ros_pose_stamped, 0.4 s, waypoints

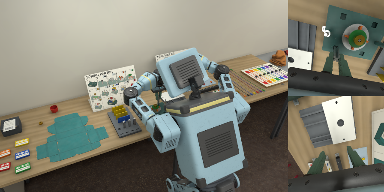R 615 -224 980, -1 0 -100, 100 -2 -1, 60. L 533 36 928, -1 1 -100, 1 100 1, 15. Base. Camera -766 738 2002, 74 -33 -58, -42 -91 -1
right_pose: {position: {x: 0.6146, y: -0.2243, z: 0.9799}, orientation: {x: -0.714, y: -0.700, z: 0.003, w: 0.002}}
right_gripper: {position: 0.0600}
left_pose: {position: {x: 0.5334, y: 0.0360, z: 0.9279}, orientation: {x: -0.003, y: -1.000, z: -0.005, w: 0.005}}
left_gripper: {position: 0.0150}
base: {forward: 0.0000, left: 0.0000, turn_left: 0.000}

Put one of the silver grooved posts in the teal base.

right_pose: {position: {x: 0.6144, y: -0.2244, z: 0.9798}, orientation: {x: -0.714, y: -0.700, z: 0.003, w: 0.002}}
left_pose: {position: {x: 0.5326, y: 0.0356, z: 0.9186}, orientation: {x: -0.003, y: -1.000, z: 0.001, w: 0.007}}
left_gripper: {position: 0.0062}
